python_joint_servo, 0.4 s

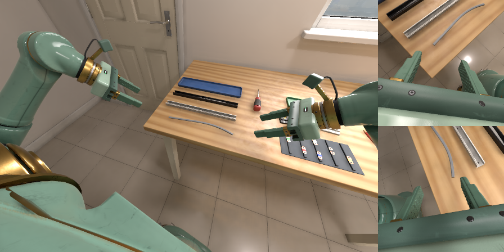R joints 71 29 -42 104 -124 99 -57, 531 -37 932, 3 71 -70, 100 -5 0, 68. L joints -4 63 47 131 -115 101 -49, 428 369 963, 52 -43 -74, -69 -73 -5, 68. Torso joints 197. Camera 199 38 1225, 57 31 -76, 48 -88 0
right.servo_j([1.238, 0.503, -0.735, 1.821, -2.161, 1.733, -1.001])
right.gripper.move(0.068)
left.servo_j([-0.066, 1.103, 0.820, 2.284, -2.010, 1.770, -0.852])
left.gripper.move(0.068)
torso.move(0.197)

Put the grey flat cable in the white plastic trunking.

right.servo_j([1.253, 0.378, -0.804, 1.728, -2.300, 1.707, -0.929])
right.gripper.move(0.049)
left.servo_j([0.185, 1.410, 0.235, 2.099, -1.713, 1.359, -0.928])
left.gripper.move(0.049)
torso.move(0.196)
